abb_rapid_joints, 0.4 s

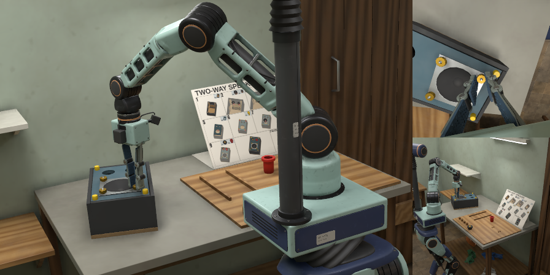R joints -63 39 -35 94 26 56 87, 443 327 140, 0 0 -100, -92 -38 0, 20. Torso joints 355. Base. Camera -1165 812 796, 87 -39 -31, -43 -90 -7
MoveAbsJ [-62.7,38.7,-34.5,93.9,25.8,55.6,86.6], vmax, fine, tool0;
g_MoveTo 19.5;
Set_torso [354.7];
Set_base [0.0,0.0,0.0];

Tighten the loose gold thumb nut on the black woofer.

MoveAbsJ [-68.4,42.0,-43.2,93.6,32.8,57.9,117.2], vmax, fine, tool0;
g_MoveTo 9.7;
Set_base [0.0,-0.1,0.0];
